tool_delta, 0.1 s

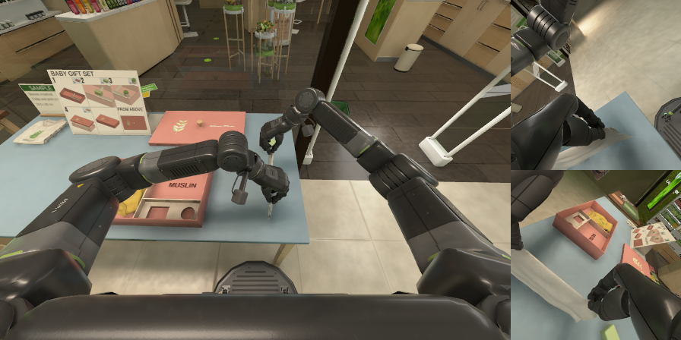R 56 471 445, 0 100 0, -100 0 0, 0, tips 14 39 125, 21 50 126, 5 50 125, -13 47 122, -28 49 109. L 53 474 244, -1 100 -1, -100 -1 0, 0, tips 16 -38 126, 22 -50 126, 8 -51 127, -12 -47 122, -28 -49 109. Base. Head 0 52. Camera 616, 0 80 60, 100 0 0

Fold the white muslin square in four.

R500500500500500500501t505532484i499481492m500492496r500500500l500501500 L500500500t503461482i497518492m497512494r500499500l500500500
